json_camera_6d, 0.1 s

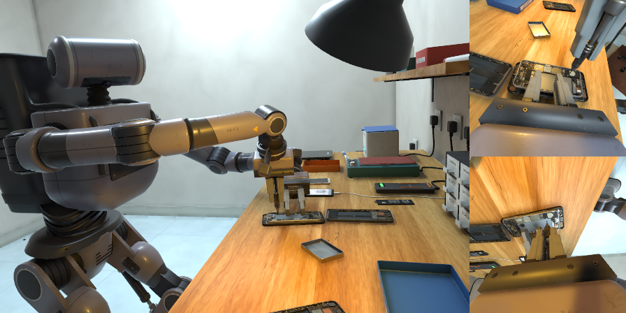R 106 99 853, 13 86 49, -99 7 15, 13. L 161 141 893, -6 64 -76, -99 7 14, 28. Camera 339, -9 -98 -18
{"right": {"position": [0.106, 0.099, 0.853], "rotation": [-0.096, 0.501, -0.860, -0.986, 0.069, 0.150], "gripper": 0.013}, "left": {"position": [0.161, 0.141, 0.893], "rotation": [-0.143, -0.762, -0.632, -0.988, 0.069, 0.140], "gripper": 0.028}}

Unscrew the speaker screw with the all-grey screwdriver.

{"right": {"position": [0.104, 0.099, 0.855], "rotation": [-0.463, 0.511, -0.724, -0.846, -0.010, 0.534], "gripper": 0.003}, "left": {"position": [0.161, 0.148, 0.895], "rotation": [-0.141, -0.753, -0.643, -0.988, 0.066, 0.139], "gripper": 0.028}}
